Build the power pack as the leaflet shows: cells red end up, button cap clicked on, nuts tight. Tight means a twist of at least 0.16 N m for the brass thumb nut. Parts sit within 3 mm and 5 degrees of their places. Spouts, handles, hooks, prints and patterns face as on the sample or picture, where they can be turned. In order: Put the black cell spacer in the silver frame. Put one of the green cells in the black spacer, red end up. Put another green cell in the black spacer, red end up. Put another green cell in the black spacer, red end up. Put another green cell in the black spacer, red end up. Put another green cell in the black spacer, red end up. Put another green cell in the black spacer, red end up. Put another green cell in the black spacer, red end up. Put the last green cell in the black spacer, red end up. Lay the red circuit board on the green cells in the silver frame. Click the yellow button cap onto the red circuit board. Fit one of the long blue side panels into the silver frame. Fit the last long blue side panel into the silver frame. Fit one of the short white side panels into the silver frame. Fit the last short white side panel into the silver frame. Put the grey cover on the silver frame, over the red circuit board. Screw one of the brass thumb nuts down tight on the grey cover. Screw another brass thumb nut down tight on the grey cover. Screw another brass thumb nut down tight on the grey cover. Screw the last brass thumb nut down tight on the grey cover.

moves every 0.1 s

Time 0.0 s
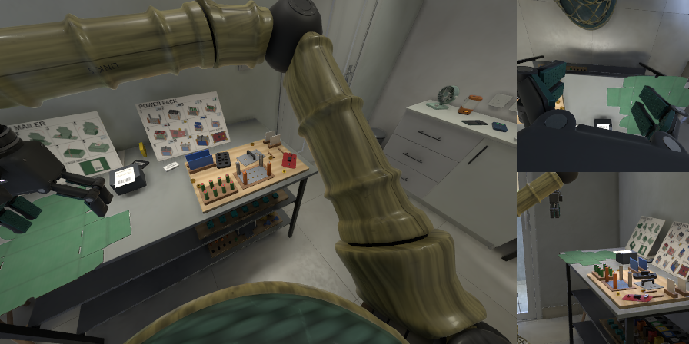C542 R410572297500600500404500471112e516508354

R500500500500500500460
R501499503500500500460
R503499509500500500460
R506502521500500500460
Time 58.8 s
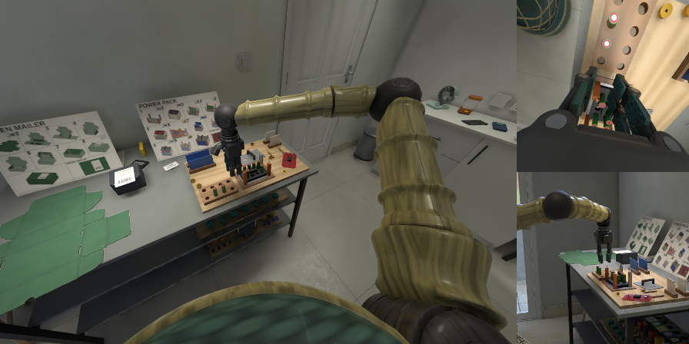C542 R472622384500600500451500587030e590543370

R476516479
R486514487
R493509494
R498504498
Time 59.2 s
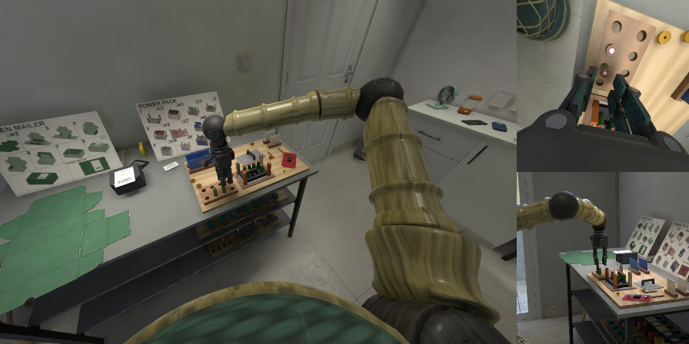C542 R465627378500600500451500587030e582544372

hold
hold
R500500500
hold
hold
R500500500
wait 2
R501507500
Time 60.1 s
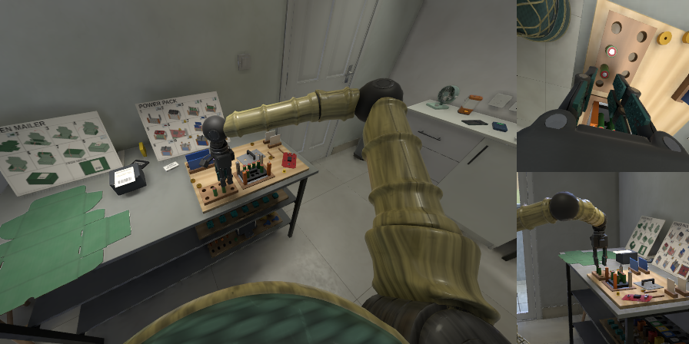C542 R465628378499600500451500587030e583544372

R501514500e498511503
R500517500
R499515500
R500509499
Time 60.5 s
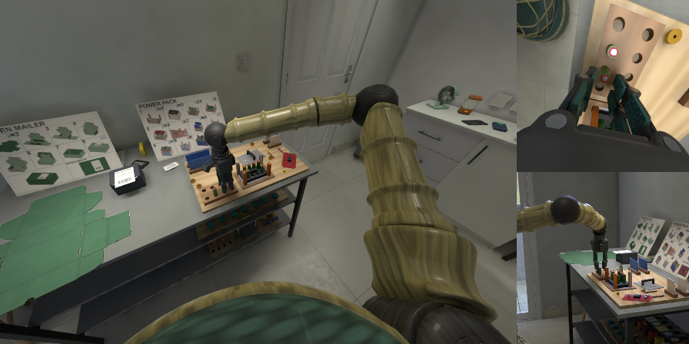C542 R465635378500600499451500587030e582549373

hold
hold
R499500500500499500470
R499500500
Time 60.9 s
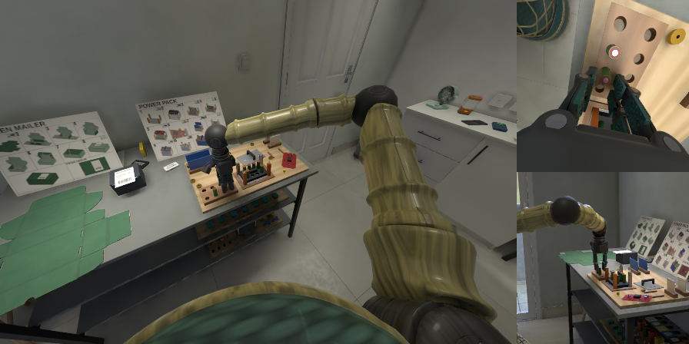C542 R465635378499600499450500587025e582549374

hold
hold
hold
hold
R500487500
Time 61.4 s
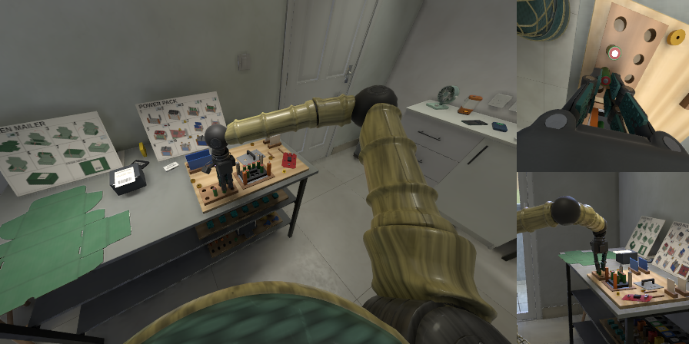C542 R465635378500600499450500587016e582549373

R501474500
R505463504
R512460509
R520461516
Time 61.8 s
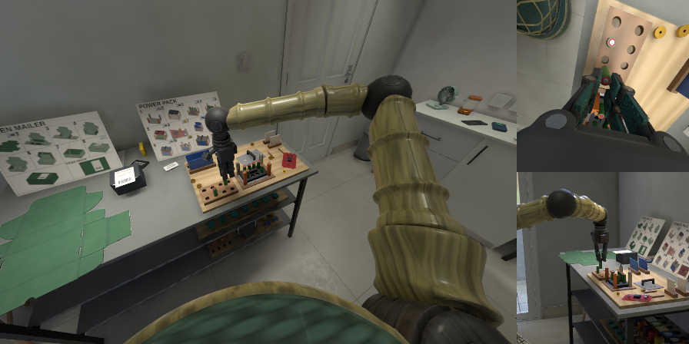C542 R469619381499600500450500587016e586542371

R526465521e525490489
R530472525e526497490
R533479528
R535489530
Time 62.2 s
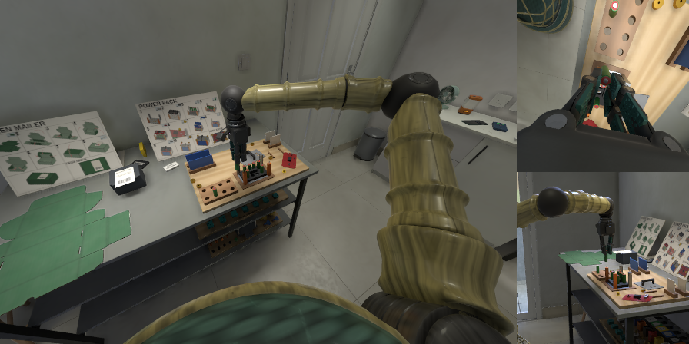C542 R482608392499600499450500587016e598540366

R536499529
R532514526
R525526521
R515536514
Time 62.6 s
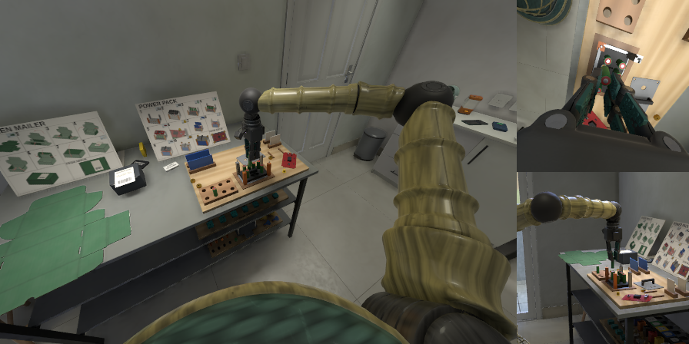C542 R494616403499600499450500587016e607544363

R508537507e504518503
R503532502e500516504
R500523501e499511503
R499511499
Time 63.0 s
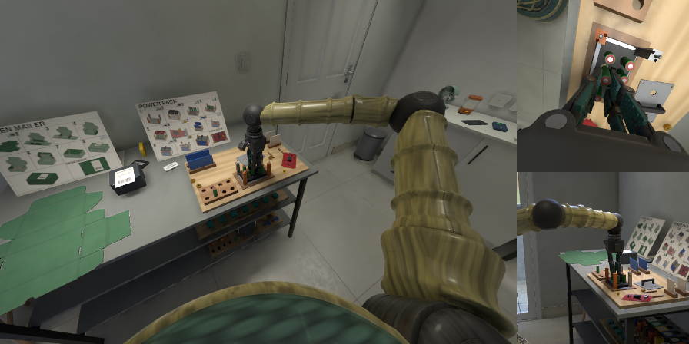C542 R496628404500600499450500587016e608550365

R499503499
hold
hold
R500502500
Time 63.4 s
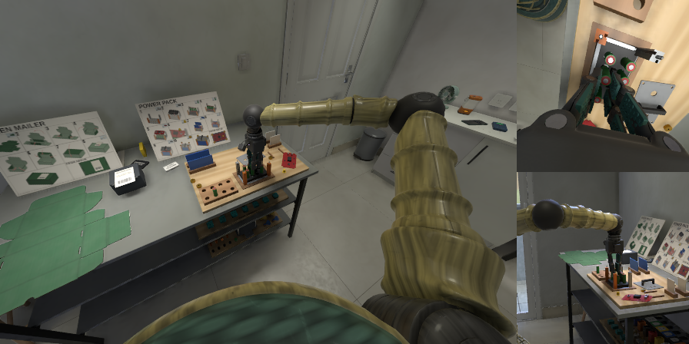C542 R496629404499600500450500587016e608551365

R500505500501500500500
R500505499
R499504499
R499505499
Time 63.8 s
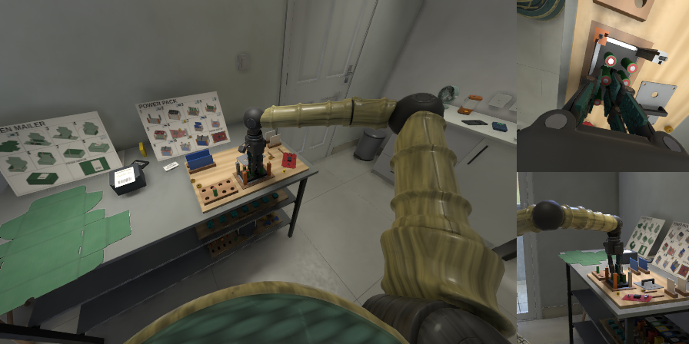C542 R496631404499600500450499587016e608551365

R500508500
R500508500
R500506500
hold
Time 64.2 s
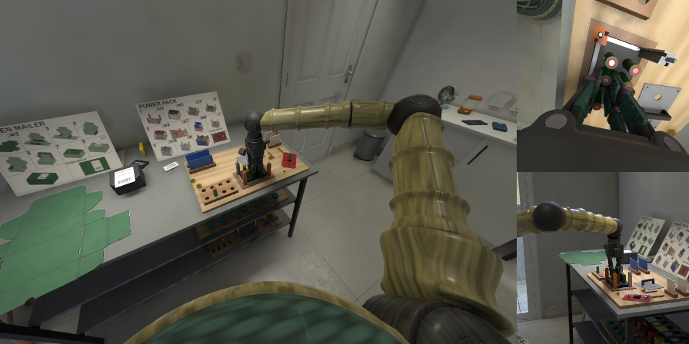C542 R496634404499600500450499587016e607552365

hold
hold
hold
R499500500500500500510
R499500499500500500508
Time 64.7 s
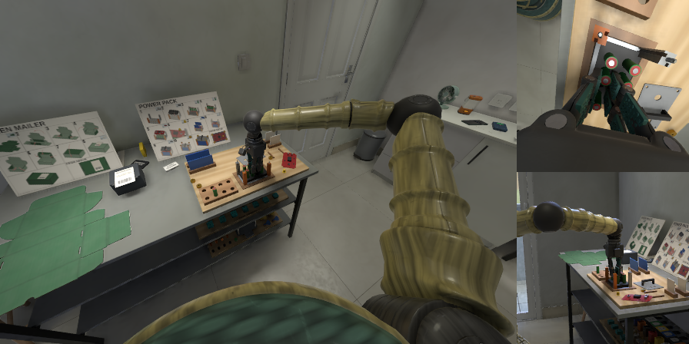C542 R496634404499600500450499587021e607553365

R500500499
hold
hold
hold
R499488500
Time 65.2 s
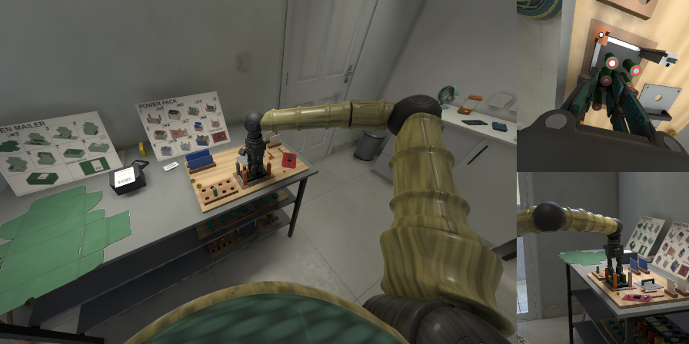C542 R496634404499600500450499587024e608553365

R498476499500500500506
R494468495501500498500
R487467489502500496500
R476472482504500492500e471479507
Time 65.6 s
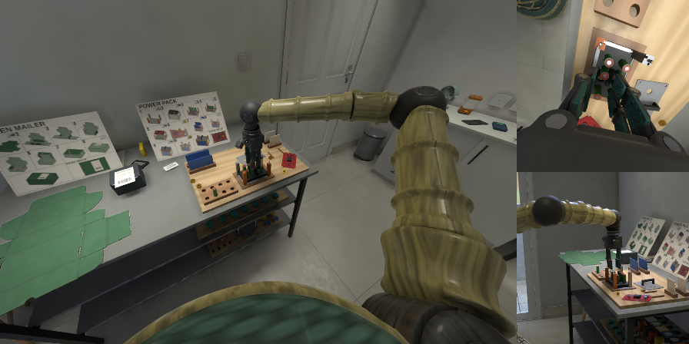C542 R493622402502600502450499587030e605546365

R467480475506501489500
R461489471507500488500
R459495470507500487500
R460501469507500487500
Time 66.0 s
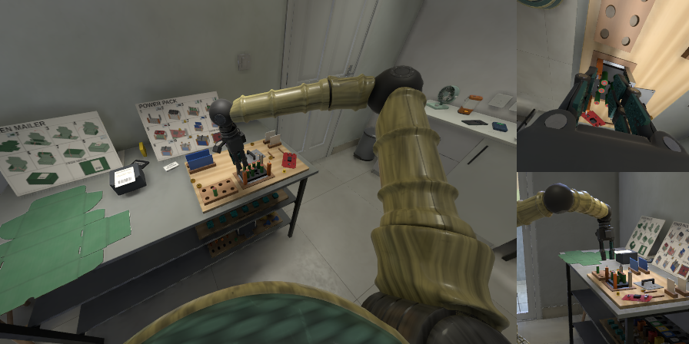C542 R478616390519598512450499587030e584535369

R461505471507500487500e434486508
R461509471506500487500
R463513472506500488500
R469514476505500491500
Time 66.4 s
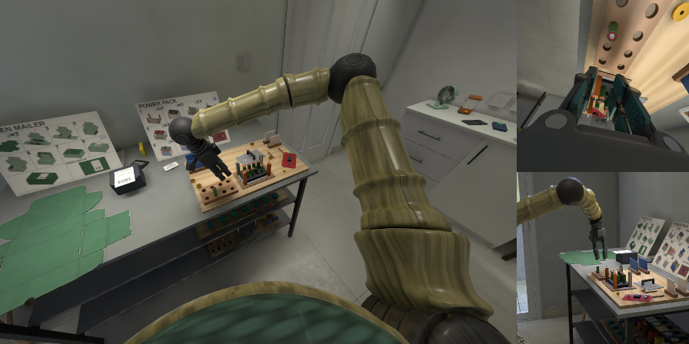C542 R462620378537591521450500587030e555530371

R477514482504500493500
R488511490502500496500
R495508496501500498500
R499504499
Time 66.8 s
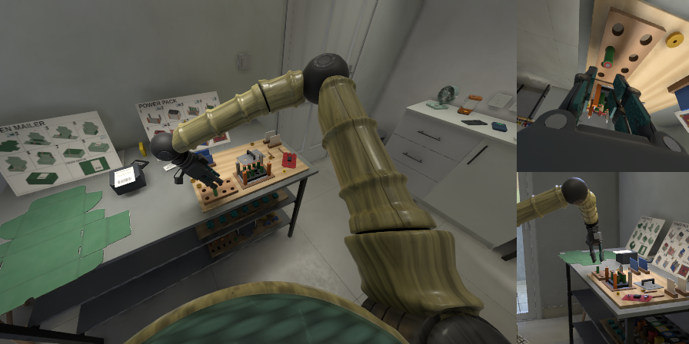C542 R456625372544587525450500587030e542531371

hold
hold
hold
R499506500
R499513500
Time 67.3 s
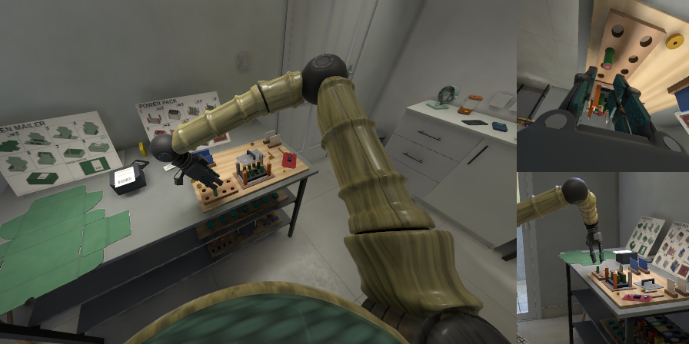C542 R456626373544587525450500587030e541531371

R500516500
R500514499
R500508499
hold
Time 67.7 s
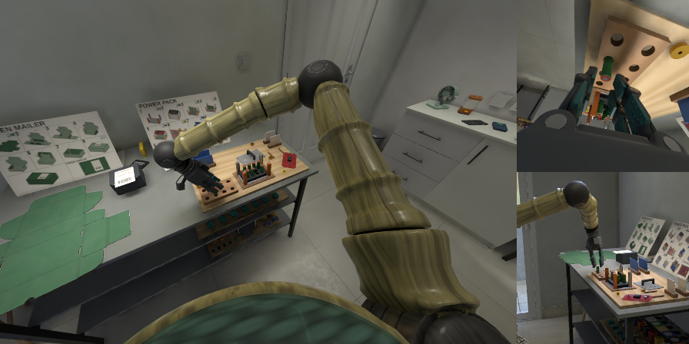C542 R456632372544587525450500587030e540534372

hold
R500500500500500500470
hold
R500500500
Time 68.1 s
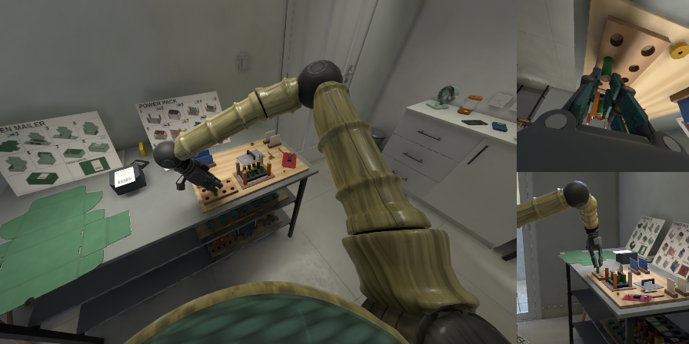C542 R456632372544587525450500587016e540534372

hold
hold
hold
R500487500e505495499
R501474501e509489497
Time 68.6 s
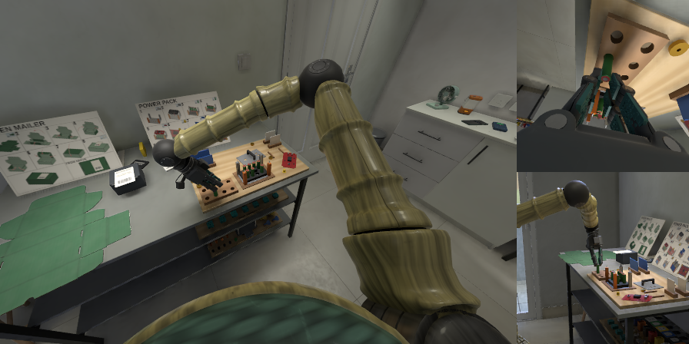C543 R456628372543587525450500587016e541534372

R507465504
R515463510500500500500
R524464518
R531469522
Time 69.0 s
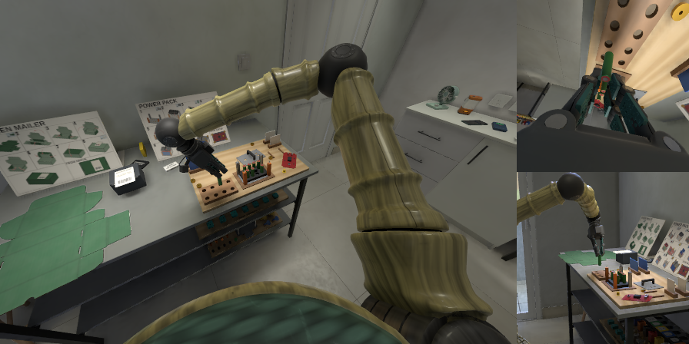C542 R463613378543587525450500587016e550526369

R535474526
R537479528e541494495
R538484528e540499496
R540489529
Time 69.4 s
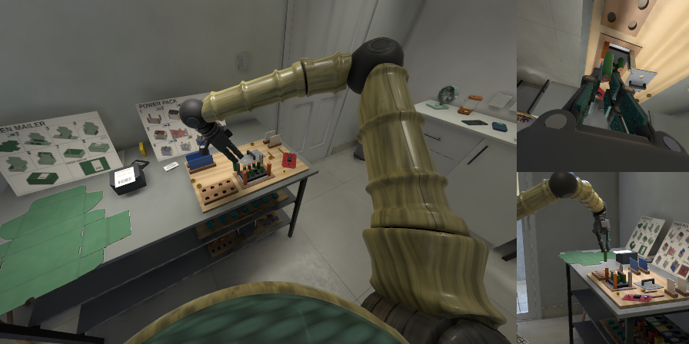C542 R479605390543587524450500587016e568523367

R540496530
R539503530
R537515527
R532525524e525518501
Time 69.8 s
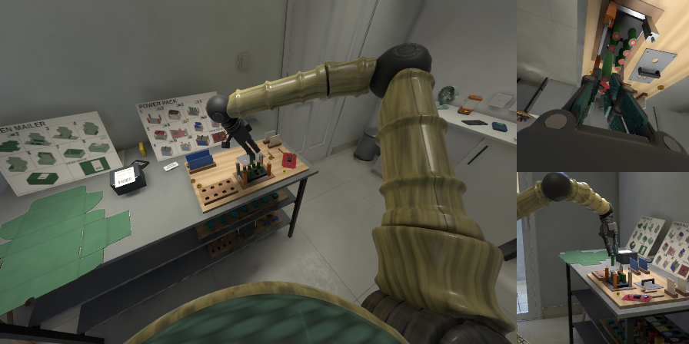C542 R496609403543587524450500587016e583525366

R521534516
R511538509
R503533503
R500523500
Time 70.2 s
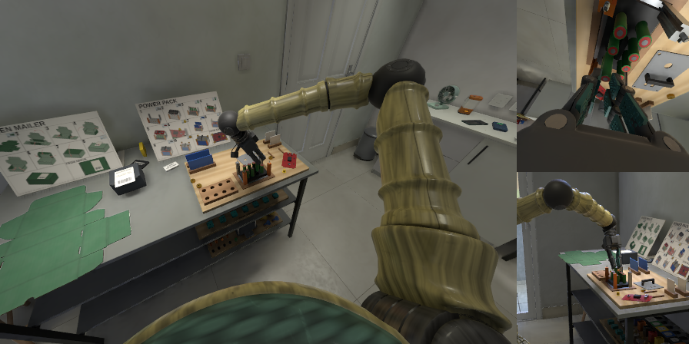C542 R500623406543587525450500587016e586533368

R499512499
hold
hold
hold
hold
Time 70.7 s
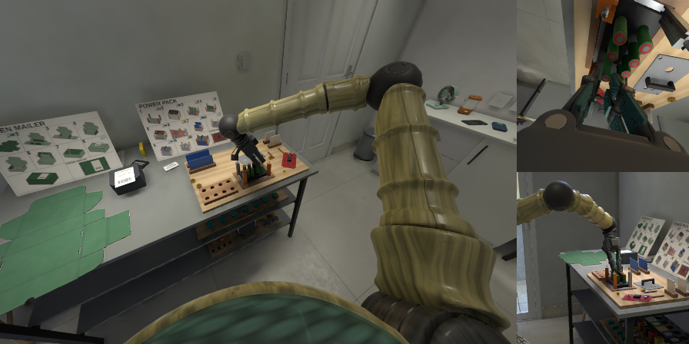C542 R500625406543587525450500587016e586534368

R501502499
R501505499500501501500
R500506500
R500505500
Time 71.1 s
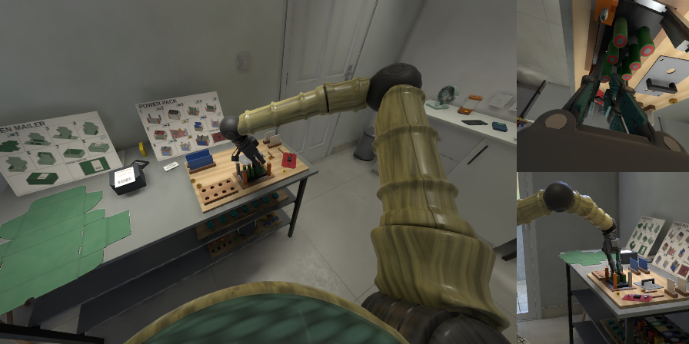C542 R500627406542587524451500587016e586535369

R499506500
R499507500
R500507500
R500506500
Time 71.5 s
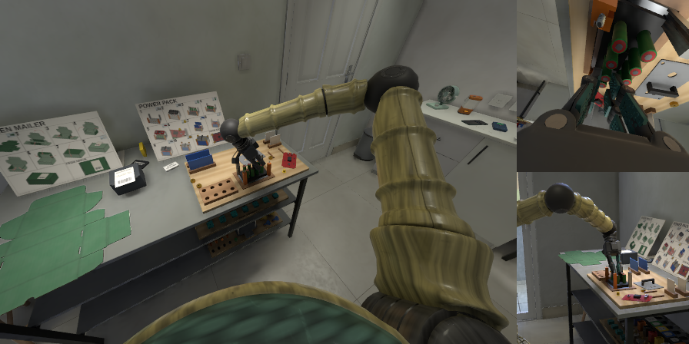C542 R500630406543587524451500587016e585536369

hold
hold
hold
R500500499500500500510
R500500499500500500508
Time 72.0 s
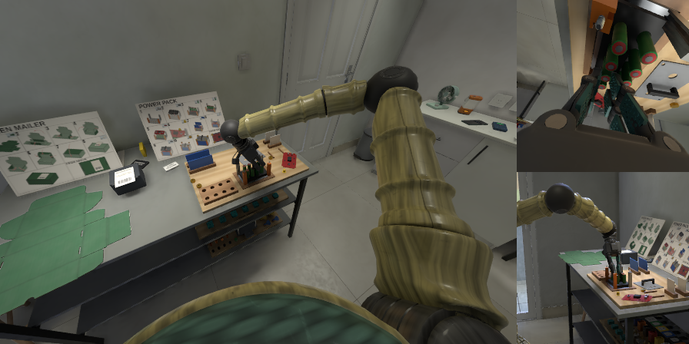C542 R500631406542587524451500587022e585537369

hold
hold
hold
hold
R500490500e502499499
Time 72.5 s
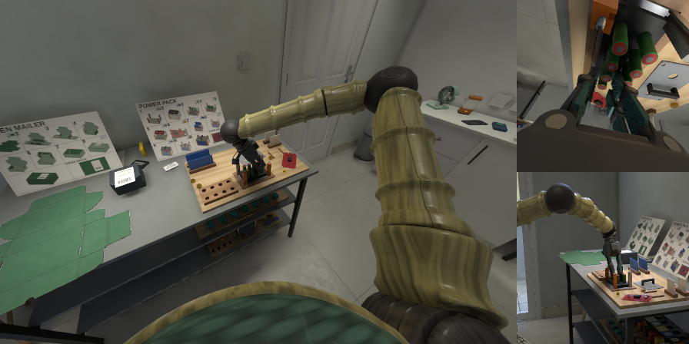C542 R500631406543587524451500587024e585537369

R501479501500500500516
R505469503501502502500
R511466507501505505500
R520474514501508509500
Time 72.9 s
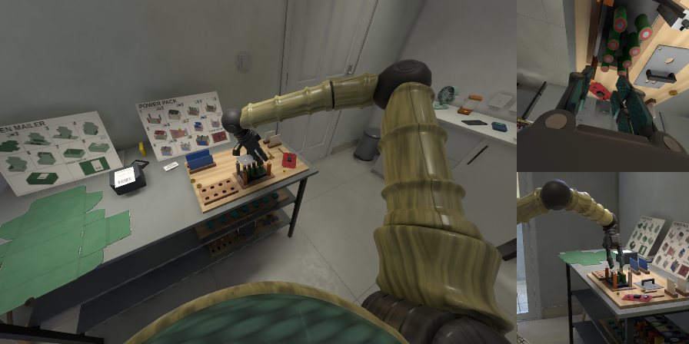C542 R503619408540588524454497589040e591532366

R528488520501511512500
R532499523501513513500
R533505523500514513500e540518488
R532509523500514513500e537522489
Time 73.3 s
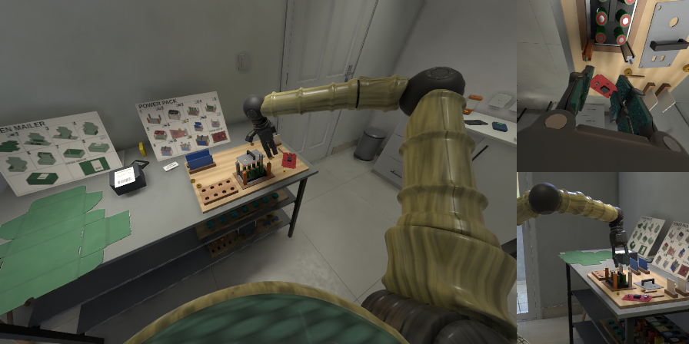C542 R515617417527595518472490596040e608537361

R532513523499514513500
R533517523499514513500
R532519523498514512500
R532521523498515512500
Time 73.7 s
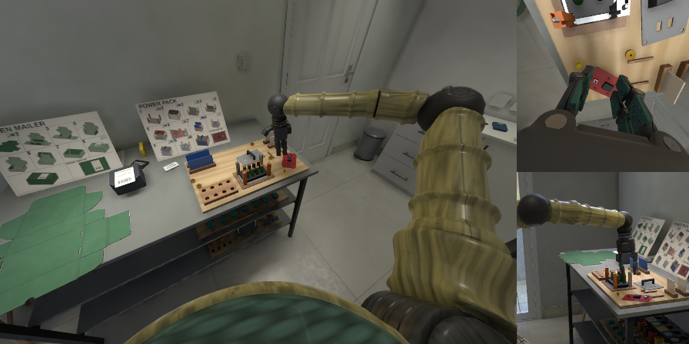C542 R529624427512599511495489599040e621546356

R531523522497515512500
R527524519497512510500
R522522515498510508500
R513517510499506505500
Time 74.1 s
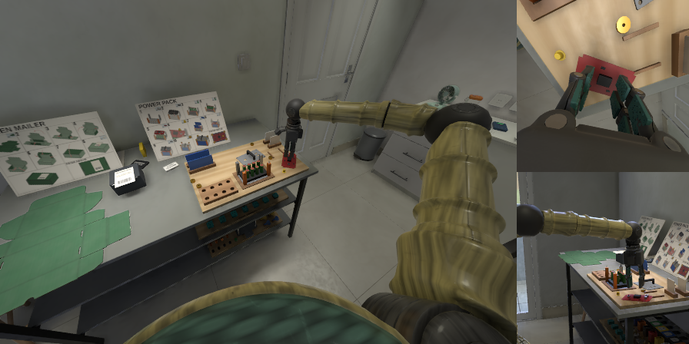C543 R541634436498600505516495599040e629554353

R505510504500503502500
R501504501
hold
hold
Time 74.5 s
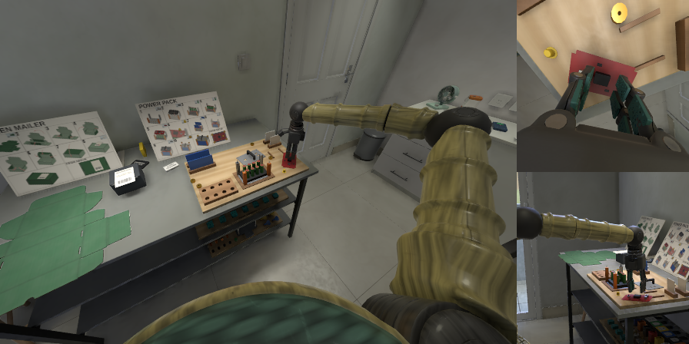C542 R542637437496600505518496598040e629556353

R499500499
hold
hold
hold
R499499499
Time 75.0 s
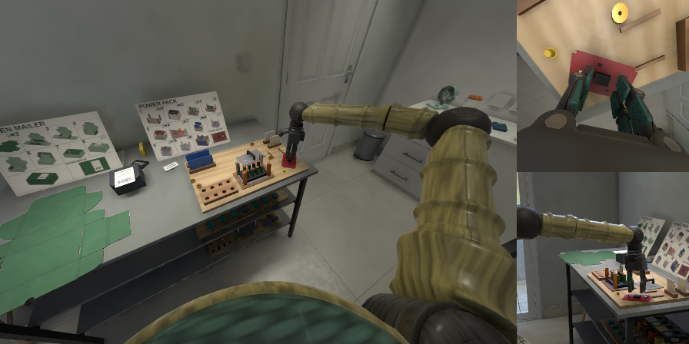C542 R542637437496600505518495598040e629556353

hold
R499499500
hold
hold
R499506499
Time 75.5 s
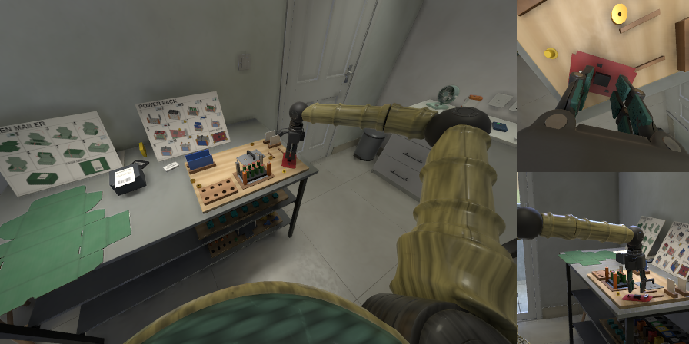C542 R542637437496600505518495598040e629556353

R499513499
R499516500e498508503
R500514500e499507502
R500508499e500505501
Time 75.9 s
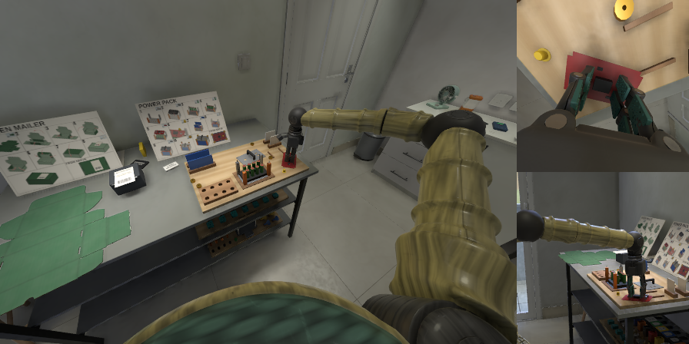C543 R542644437497600505518496598040e629558354

hold
hold
R499499500500500500460
hold
hold
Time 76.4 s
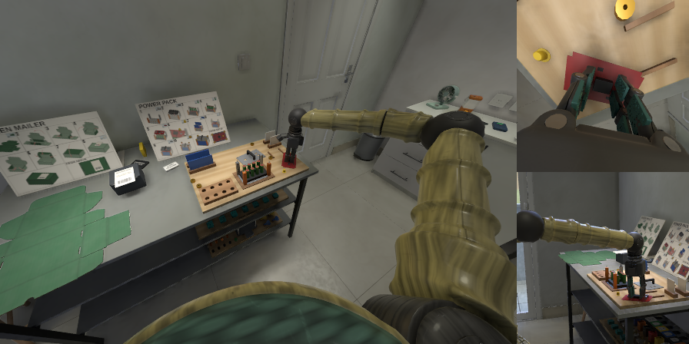C542 R542644437496600505518496598029e629559354

hold
hold
hold
R500495500
R499488499500499500500
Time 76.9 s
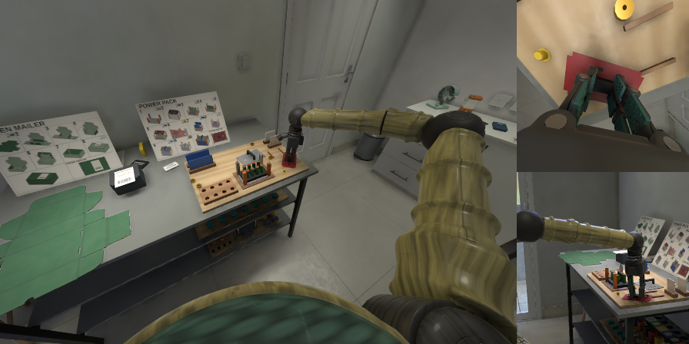C543 R542643437496600505518496598029e629558354

R497477497500496499500
R493470495500492499500
R489470494500487499500
R487475492500483499500
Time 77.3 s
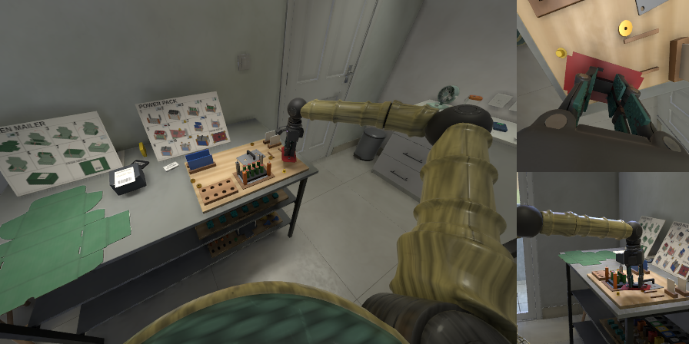C542 R539631435497600505503495600029e629554353

R485480491500481499500
R485483491499481499500
R485486491499481499500
R485488491500481499500
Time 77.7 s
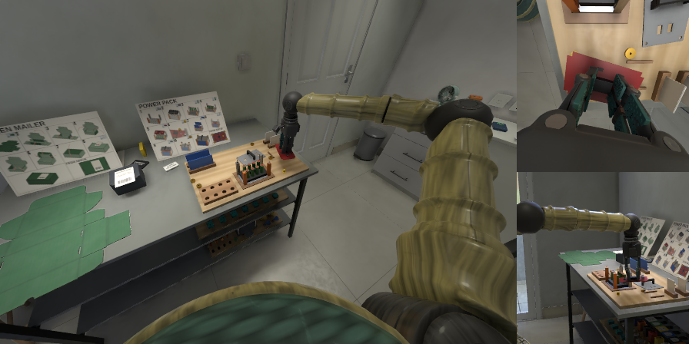C542 R533625431497600504475496597029e627551354

R485489491500481499500
R485490491500481499500e494499504
R485491491500481499500e494499504
R486493491500482499500e494499504
